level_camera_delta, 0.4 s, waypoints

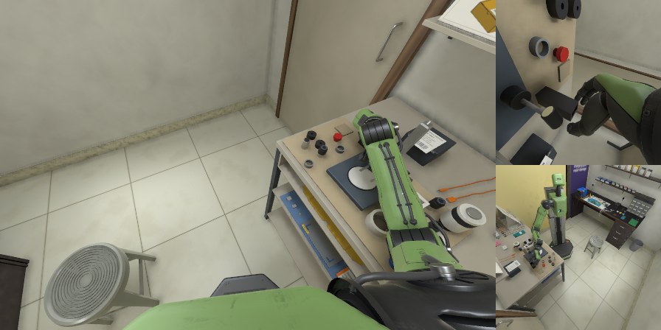R 453 498 520, 84 44 32, -43 18 89, 49, tips 15 15 124, 24 79 125, 6 79 125, -10 40 66. Base. Camera 603, 0 82 58, 100 0 0

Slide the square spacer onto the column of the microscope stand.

R500526500498501504499t500500500i500500500m500500500r500500500 B500500500
